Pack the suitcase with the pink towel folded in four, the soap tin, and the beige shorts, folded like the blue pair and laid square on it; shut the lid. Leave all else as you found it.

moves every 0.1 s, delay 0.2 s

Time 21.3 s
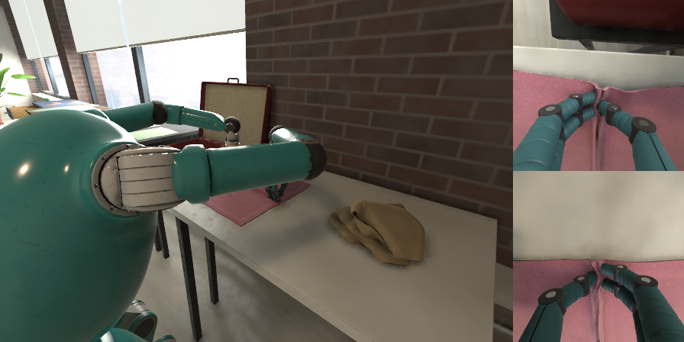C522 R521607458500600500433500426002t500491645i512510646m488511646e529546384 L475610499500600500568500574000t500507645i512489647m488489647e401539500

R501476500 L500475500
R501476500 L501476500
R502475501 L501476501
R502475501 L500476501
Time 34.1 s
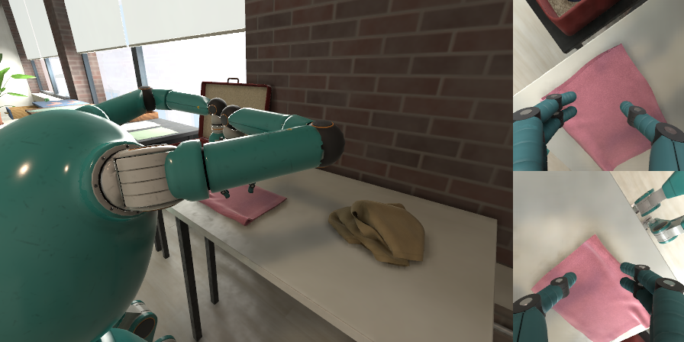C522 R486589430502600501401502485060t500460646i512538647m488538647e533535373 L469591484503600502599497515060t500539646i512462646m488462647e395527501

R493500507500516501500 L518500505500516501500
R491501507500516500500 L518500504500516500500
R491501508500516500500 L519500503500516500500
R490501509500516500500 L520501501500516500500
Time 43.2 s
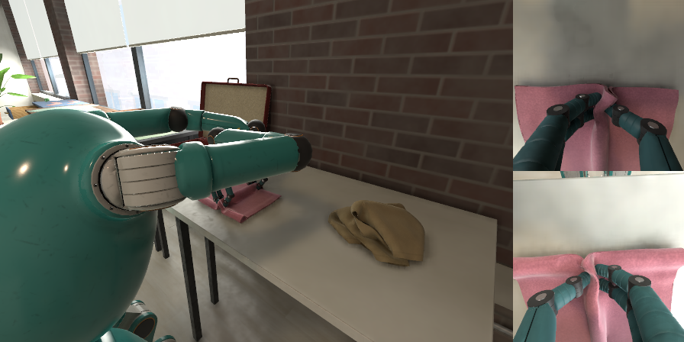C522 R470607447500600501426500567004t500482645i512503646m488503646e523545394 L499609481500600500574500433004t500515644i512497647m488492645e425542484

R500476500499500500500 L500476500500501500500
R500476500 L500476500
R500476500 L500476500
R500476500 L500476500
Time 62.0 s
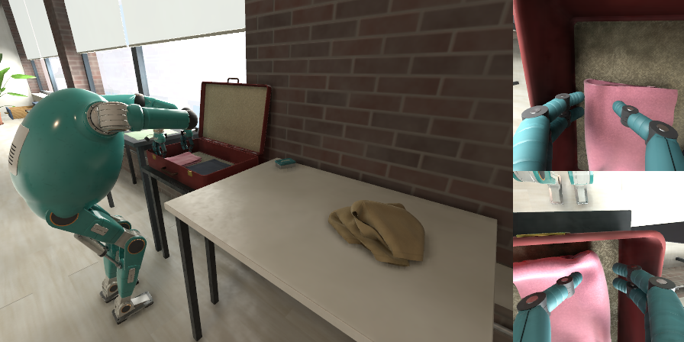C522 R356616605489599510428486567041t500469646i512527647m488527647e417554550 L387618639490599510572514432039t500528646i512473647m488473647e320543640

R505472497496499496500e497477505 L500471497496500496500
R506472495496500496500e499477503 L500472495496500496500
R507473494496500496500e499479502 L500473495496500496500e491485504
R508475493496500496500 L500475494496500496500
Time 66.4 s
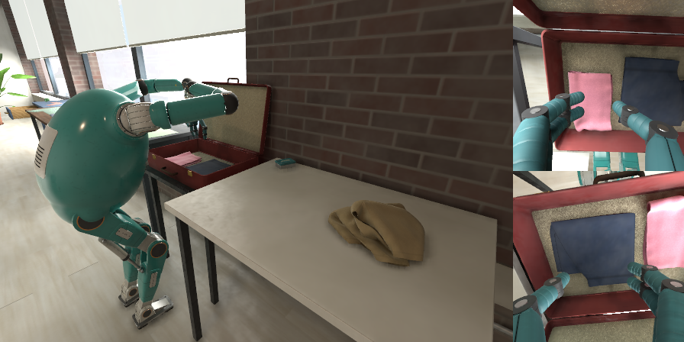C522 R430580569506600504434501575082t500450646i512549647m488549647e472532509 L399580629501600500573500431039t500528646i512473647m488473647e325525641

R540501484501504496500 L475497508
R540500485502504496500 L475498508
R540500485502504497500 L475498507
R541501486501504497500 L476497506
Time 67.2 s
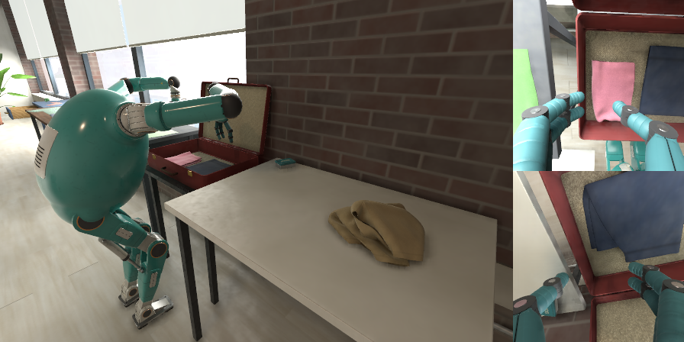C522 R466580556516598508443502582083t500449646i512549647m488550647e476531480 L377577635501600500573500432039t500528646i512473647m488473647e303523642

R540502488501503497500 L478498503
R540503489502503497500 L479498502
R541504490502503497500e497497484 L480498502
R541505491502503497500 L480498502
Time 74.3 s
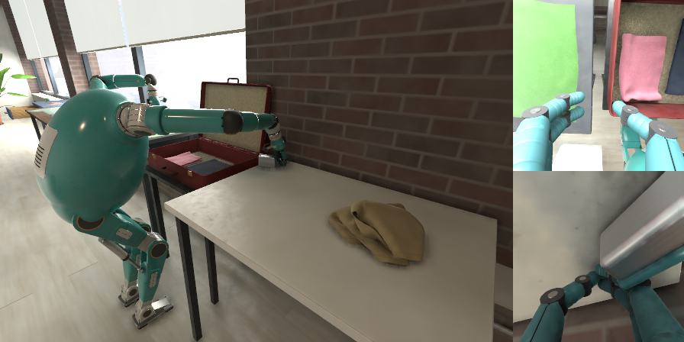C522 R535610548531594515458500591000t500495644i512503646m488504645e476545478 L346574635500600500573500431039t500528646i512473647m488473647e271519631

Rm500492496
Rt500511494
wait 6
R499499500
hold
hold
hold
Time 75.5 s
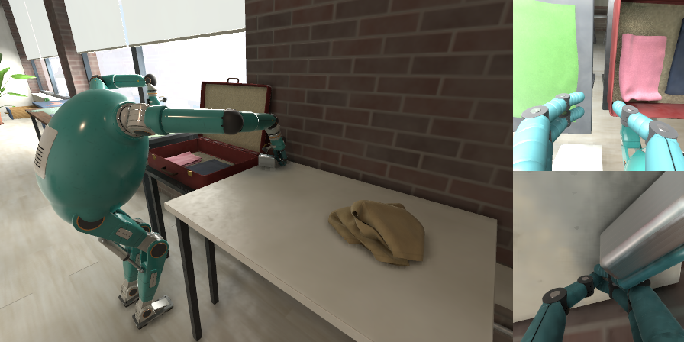C522 R535609548531594515458500591000t500497644i512502646m488503645e476545478 L346574635500600500573500431039t500528646i512473647m488473647e271519631

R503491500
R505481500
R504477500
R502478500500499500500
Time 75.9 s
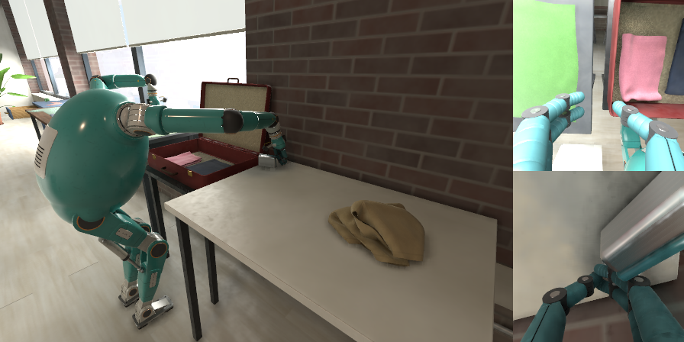C522 R536605548531594515458500591000t500497644i512502646m488503645e476543478 L346574635500600500573500431039t500528646i512473647m488473647e271519631

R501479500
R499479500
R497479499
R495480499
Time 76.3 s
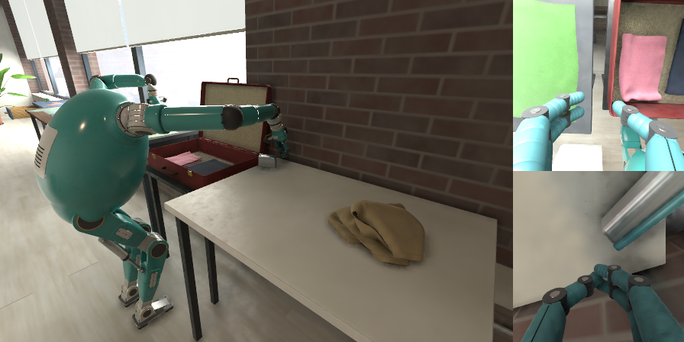C522 R536596548531594515457500590000t500497644i512502646m488503645e476540478 L346574635500600500573500431039t500528646i512473647m488473647e271519631

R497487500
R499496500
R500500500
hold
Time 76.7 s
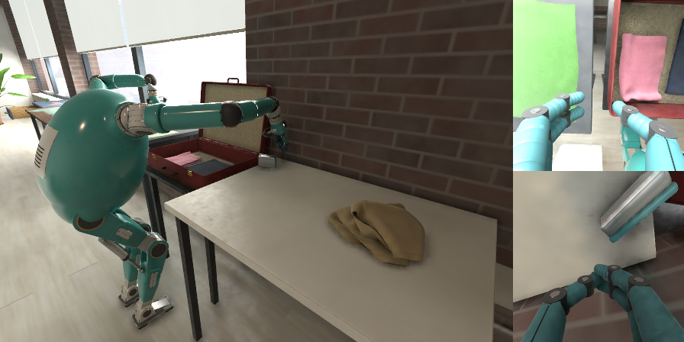C522 R535590548531594515457500590000t500497644i512502646m488503645e476538477 L346574635500600500573500431039t500528646i512473647m488473647e271519631

R499500500500501501500t500510495i500491496m500493497
R494496501500506503500t500498499i500503500m500504500
R489493503500512506500t500480502i500522502m500522502
R487493504500514507500t500461502i500535502m500537502
R487495503500515508500m500533502
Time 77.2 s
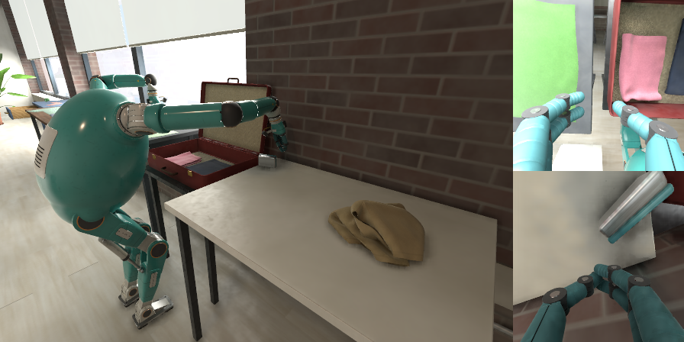C522 R533589548529595513463498593000t500496644i512504646m488504645e476537478 L346574635500600500573500431039t500528646i512473647m488473647e271519631

R487496502500515508500t500474500i500522500m500524500
R486497502500515508500i500515499m500513499e500495508
R486498502500514508500
R487498502500514507500i500506499
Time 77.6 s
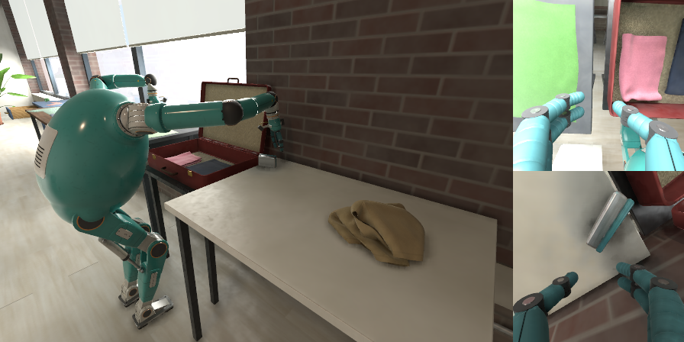C522 R527587549520598508485495599063t500458646i512537648m488539647e476536482 L346574635500600500573500431039t500528646i512473647m488473647e271519631

R487500502499515507500
R486501502499515507500
R485503502499515506500
R485506502498515506500
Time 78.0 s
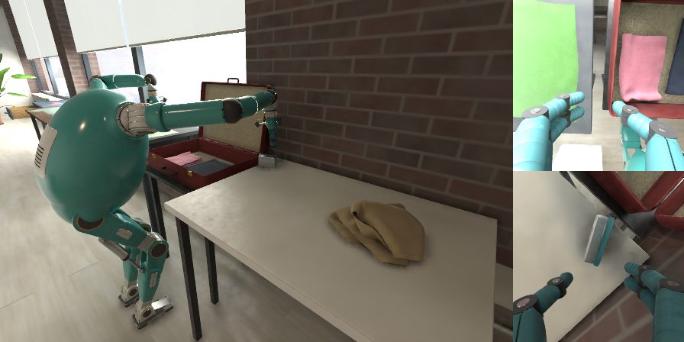C522 R521587550510599504508495600072t500455646i512544647m488544647e476536485 L346574635500600500573500431039t500528646i512473647m488473647e271519631

R486508502498515506500
R487508501498514505500
R492505501499508503500
R497502500
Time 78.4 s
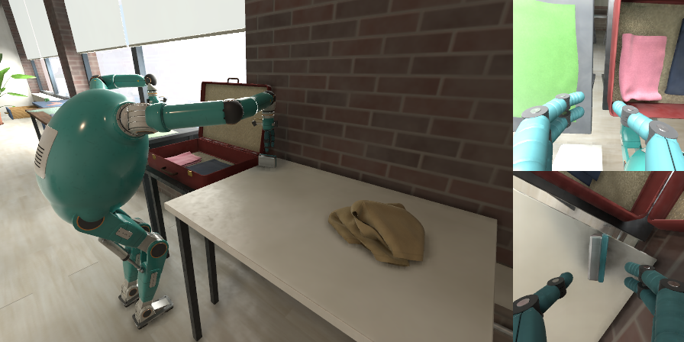C522 R514589550502600500531499595072t500455646i512544647m488544647e476537486 L346574635500600500573500431039t500528646i512473647m488473647e271519631

hold
R501500500500500500500
hold
R500500500
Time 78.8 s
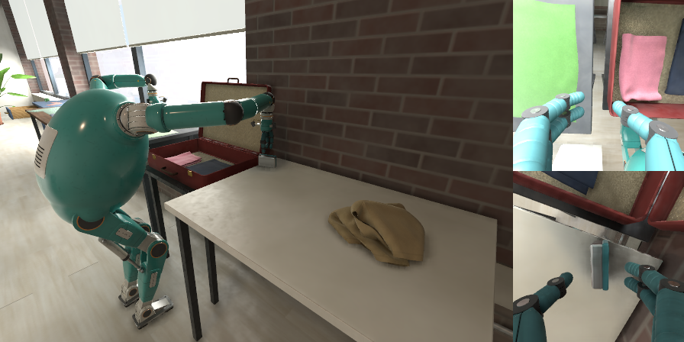C522 R513590550500600500535500594072t500455646i512544647m488544647e476538486 L346574635500600500573500431039t500528646i512473647m488473647e271519631

R500502500
R500509500
R500516499500501500500
R499520499
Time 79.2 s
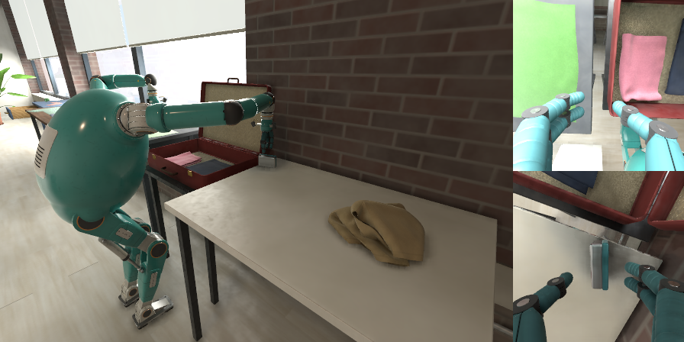C522 R513591551500600500535500594072t500455646i512544647m488544647e476538486 L346574635500600500573500431039t500528646i512473647m488473647e271519631

R499520500501501500500
R500520500
R500519499
R500512499
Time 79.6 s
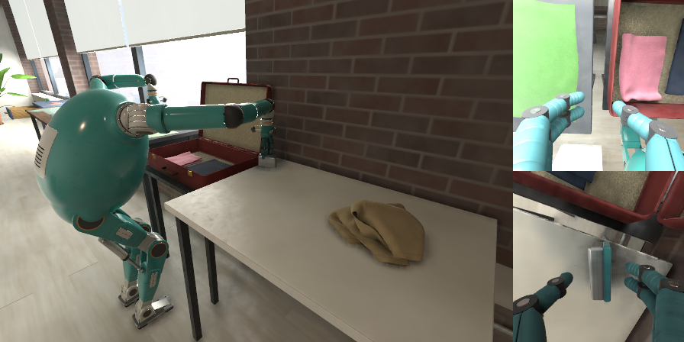C522 R513600550500600500536500593072t500455646i512544647m488544647e477542485 L346574635500600500573500431039t500528646i512473647m488473647e271519631

hold
hold
hold
Rt500505500i500495500m500495500
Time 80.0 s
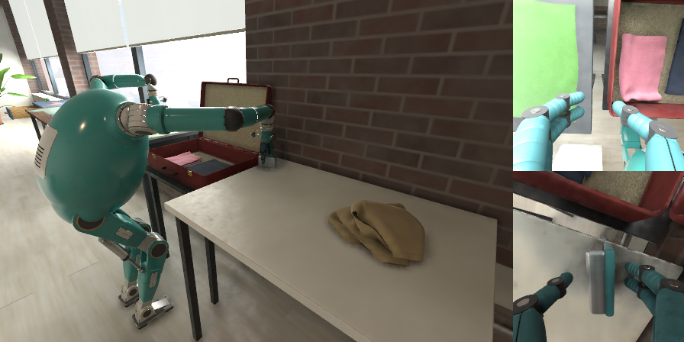C522 R513604550500600500536500593072t500455646i512544647m488544647e477544485 L346574635500600500573500431039t500528646i512473647m488473647e271519631

hold
Ri500495500m500495500
Rt500505500i500495500m500495500
Rt500505500i500495500m500495500
Rt500505500i500495500m500495500
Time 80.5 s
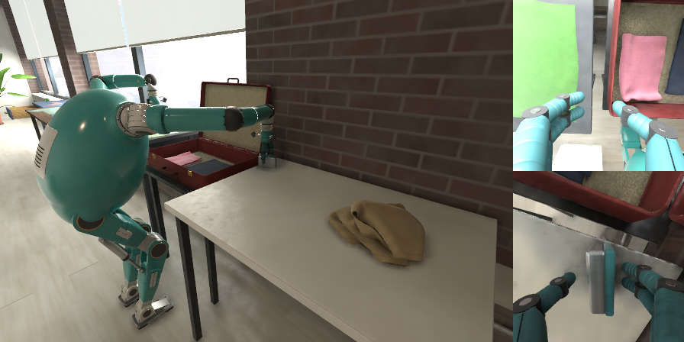C522 R513604550500600500536500593062t500460646i512539647m488539647e477544485 L346574635500600500573500431039t500528646i512473647m488473647e271519631

Rt500505500i500495500m500495500
Rt500505500i500495500m500495500
Rt500506500i500495500m500495500
Rt500506500i500495500m500495500
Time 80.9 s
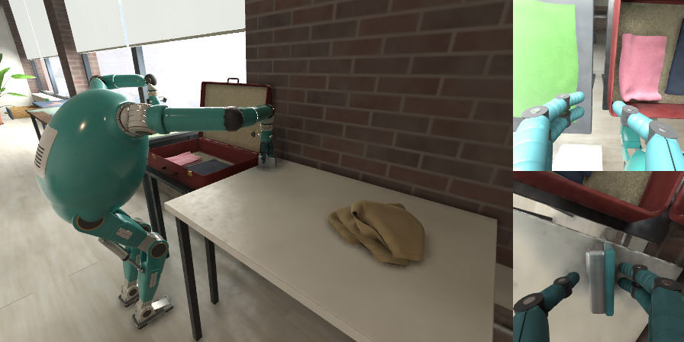C522 R513604550500600500536500593050t500466646i512534647m488534647e477544485 L346574635500600500573500431039t500528646i512473647m488473647e271519631

Rt500506500i500495500m500495500
Rt500506500i500495500m500495500
Rt500506500i500494500m500495500
Rt500506500i500494500m500495500
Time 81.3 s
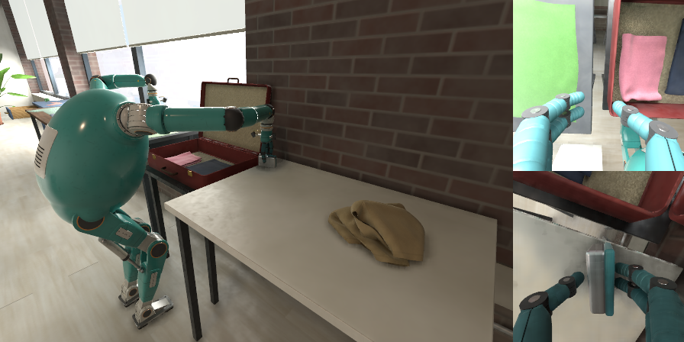C522 R513604550500600500536500593038t500473646i512528647m488528647e477544485 L346574635500600500573500431039t500528646i512473647m488473647e271519631

Rt500506500i500494500m500495500
Rt500501500i500499500m500494500
Rt500504499i500497499m500498499
Rt500507497i500495498m500496498
Rt500509497i500494498m500496498
Ri500494498m500494498
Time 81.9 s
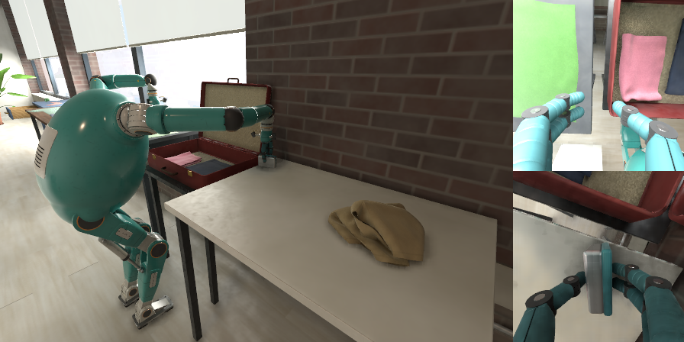C522 R513604550500600500536500593030t500477646i512524647m488524647e477544485 L346574635500600500573500431039t500528646i512473647m488473647e271519631

Rm500494499
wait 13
R499483500e500488500
R496468499500501500500
R487467500500503500500
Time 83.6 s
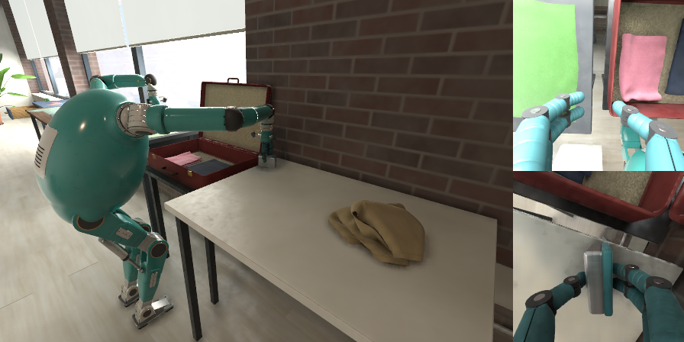C522 R513601550500600500536500593029t500478646i512524647m488524647e477542485 L346574635500600500573500431039t500528646i512473647m488473647e271519631

R478477503500504500500
R468482508500505500500
R461486512500506500500
R462491516501505499500
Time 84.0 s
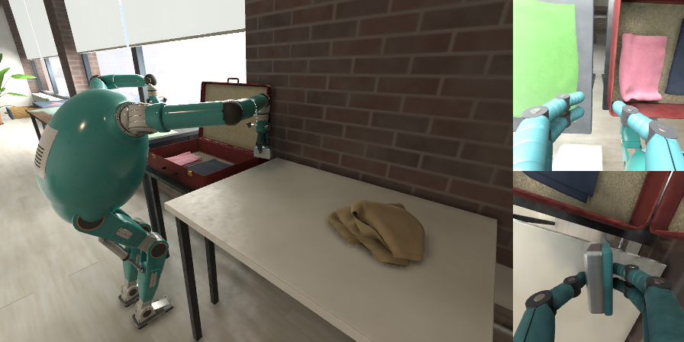C522 R503590551500600500542500591029t500478646i512524647m488524647e476536482 L346574635500600500573500431039t500528646i512473647m488473647e271519631

R466496518502505499500
R469499520504505498500
R470499521505505497500
R469499522505504497500e500499510
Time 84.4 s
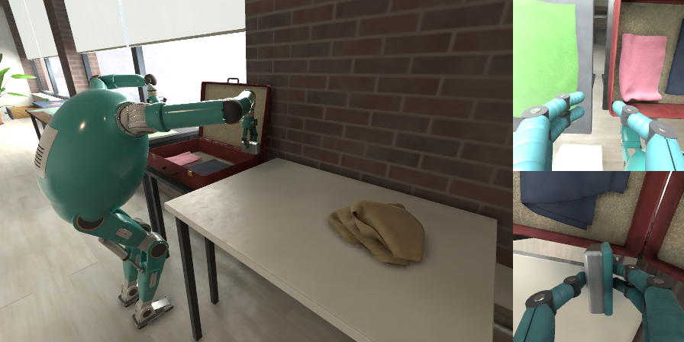C522 R488588559503600503549496587029t500478646i512524647m488524647e476536484 L346574635500600500573500431039t500528646i512473647m488473647e271519631

R469499523505504498500e500499511
R469500524505505497500e499500515 Le500500500
R469499524505505497500
R469499524506504497500
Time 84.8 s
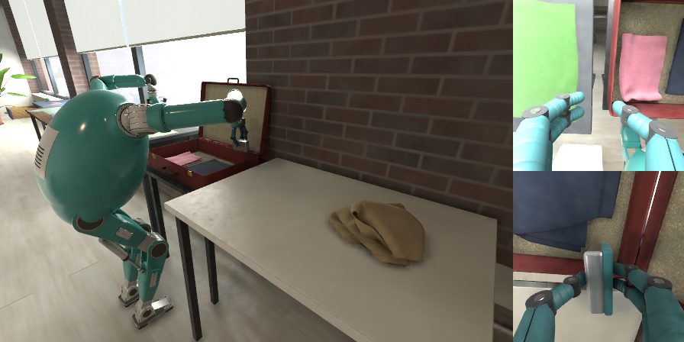C522 R475588569508599510554487583029t500478646i512524647m488524647e476536489 L346574635500600500573500431039t500528646i512473647m488473647e271520631

R469501524505504497500
R469499525505505497500
R469500525505505497500
R469500526505504497500
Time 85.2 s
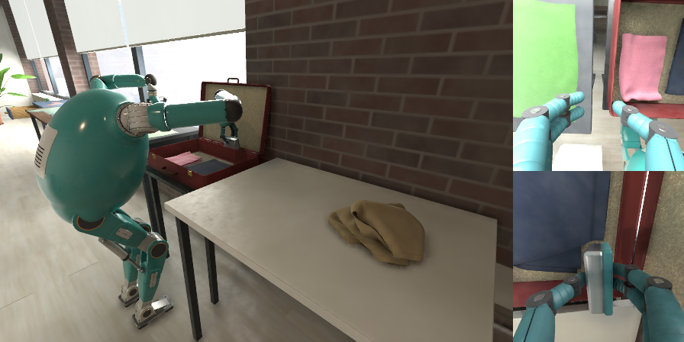C522 R461588580514598517559478578029t500478646i512524647m488524647e475538499 L346574635500600500573500431039t500528646i512473647m488473647e271520631

R469499526505504497500e491500531
R470499525505505496500e490499530
R471499525506505496500e487500532
R471500526506503496500e486501531
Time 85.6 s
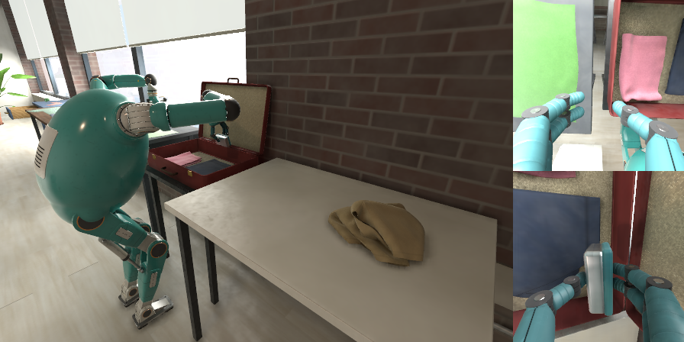C522 R448588591521595522563469571029t500478646i512524647m488524647e471538513 L346574635500600500573500431039t500528646i512473647m488473647e271520631

R471502528506501495500e484502532
R470503529506500495500e482503532
R469503531506500495500
R470505532507500494500
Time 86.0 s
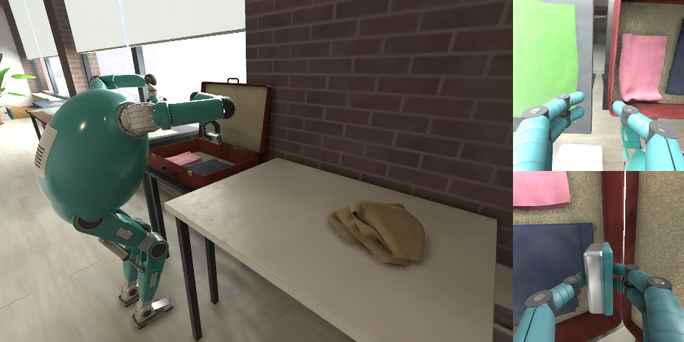C522 R435588604528591530563459566029t500478646i512524647m488524647e464539527 L346574635500600500573500431039t500528646i512473647m488473647e271520631

R470507533507500494500
R471509532506499494500
R472510531506499494500e471505528
R476511529507500495500e473505524
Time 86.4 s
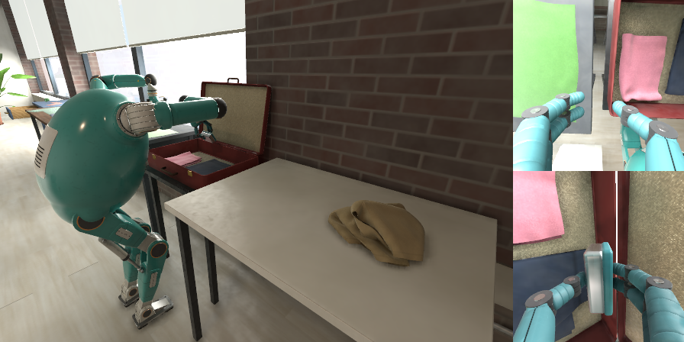C522 R423591618536585538558448562029t500478646i512524647m488524647e452542542 L346574635500600500573500431039t500528646i512473647m488473647e271520631

R479511527507500495500e473507521
R483513523506500494500e476509517
R486515520506500495500e478510514
R491521516504500496500e483513510
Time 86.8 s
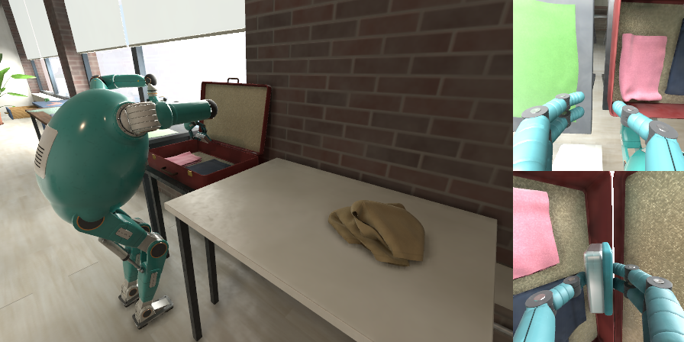C522 R413596631543578546553437556029t500478646i512524647m488524647e440545551 L346574635500600500573500431039t500528646i512473647m488473647e271519631

R495525514e486515507
R499534512501499500500e488520505
R501536511
R501524506
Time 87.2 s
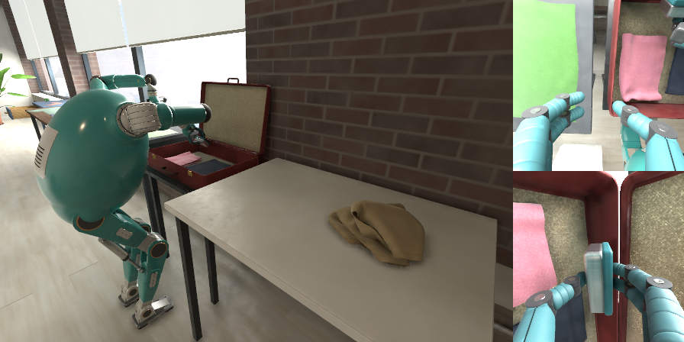C522 R411608637546574548551433554029t500478646i512524647m488524647e433552555 L346574635500600500573500431039t500528646i512473647m488473647e271520631

hold
R500500500
hold
R500501500
R502505501
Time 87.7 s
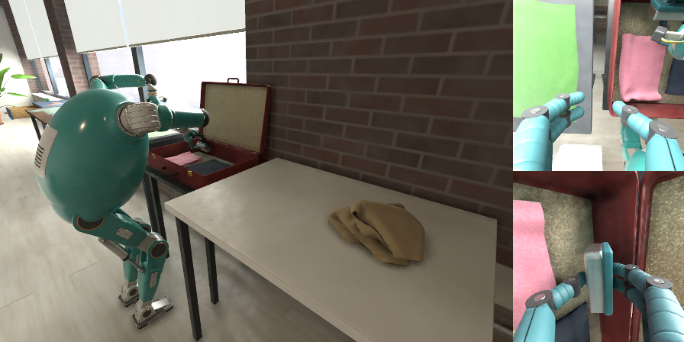C522 R411614639545574549551433554029t500478646i512524647m488524647e431556555 L346574635500600500573500431039t500528646i512473647m488473647e271520631

R504510503
R504513504
R504512503500500499500
R502507502
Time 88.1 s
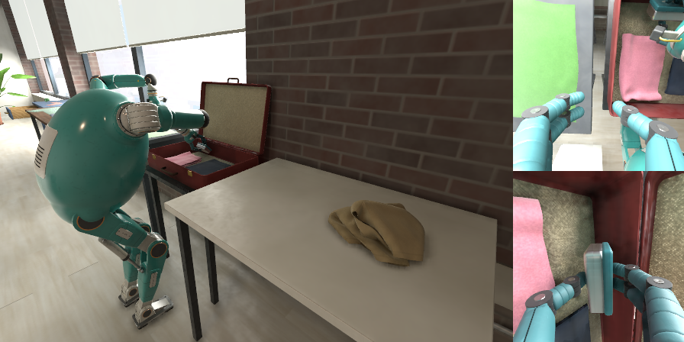C522 R413617640545575549551433554029t500478646i512524647m488524647e430558555 L346574635500600500573500431039t500528646i512473647m488473647e271520631

hold
hold
hold
R500501499
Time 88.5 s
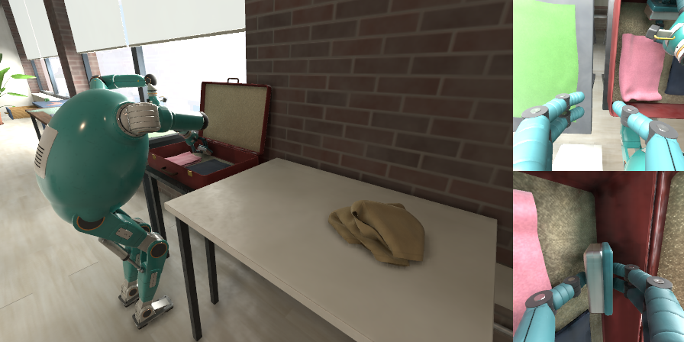C522 R413620641546574549551433554029t500478646i512524647m488524647e430559555 L346574635500600500573500431039t500528646i512473647m488473647e271520631

R500503500
R500504500
R500504500
R500503500
R500503500
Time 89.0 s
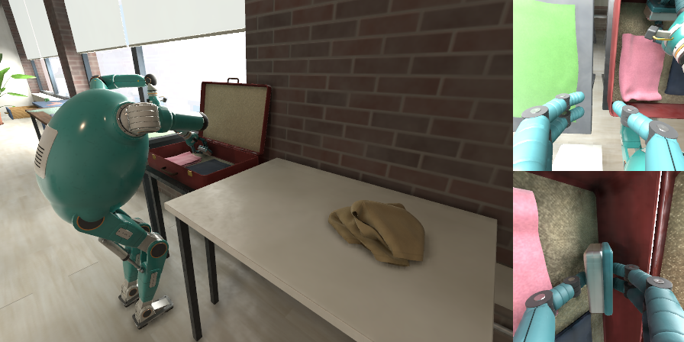C522 R413621641546574549551433554029t500478646i512524647m488524647e429560555 L346574635500600500573500431039t500528646i512473647m488473647e271520631

R500504500
R500504500
R500504500
R499504499
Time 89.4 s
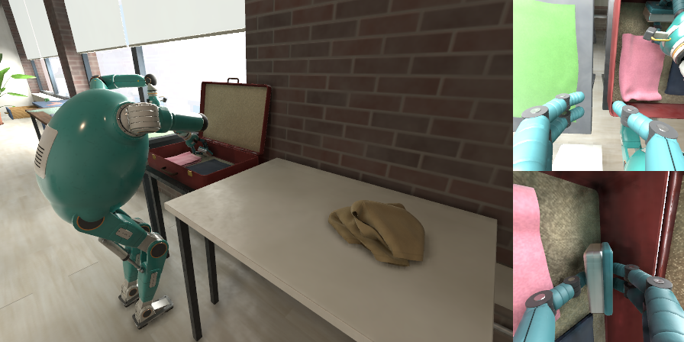C522 R413623641546574549551433554029t500478646i512524647m488524647e429561554 L346574635500600500573500431039t500528646i512473647m488473647e271520631

R500500500
R500499500i500494499m500493498
hold
hold
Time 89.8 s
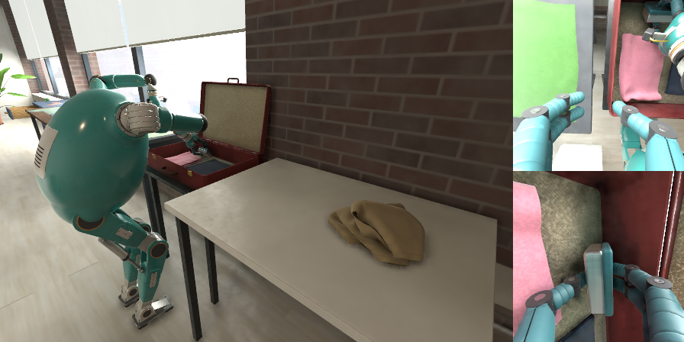C522 R413623641546574549550433554029t500478646i512524647m488524647e429561554 L346574635500600500573500431039t500528646i512473647m488473647e271520631

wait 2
R501498501500500501500t500506498i500495499m500494498
R502496502t500503499i500498499m500498499
R500496500t500499500i500501500m500501500
R497497497t500498500i500502500m500502500
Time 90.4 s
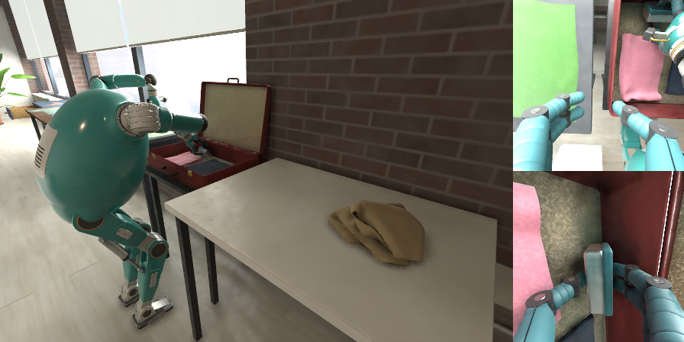C522 R414623641545575549551433554029t500478646i512524647m488524647e429561554 L346574635500600500573500431039t500528646i512473647m488473647e271520631

R495497495t500497500i500503500m500503500
R495497494t500496500i500505500m500504500
R494498494t500491500i500507500m500508500
R494498494i500505500m500505500
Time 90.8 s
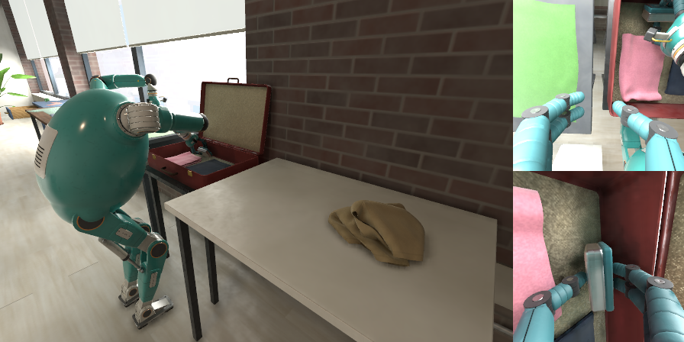C522 R412622640545574549551433554034t500475646i512526647m488526647e430561554 L346574635500600500573500431039t500528646i512473647m488473647e271520631

R494498494
R495497494
R495497495
R496496496
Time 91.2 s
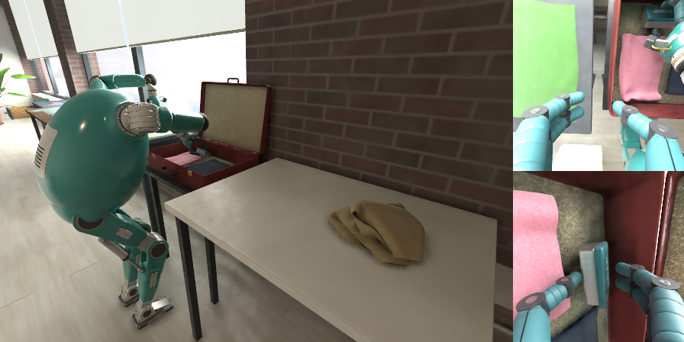C522 R410621637545574549551433554048t500467646i512532647m488532647e431561554 L346574635500600500573500431039t500528646i512473647m488473647e271520631

R495496496
R496495495
R496495495
R496495496
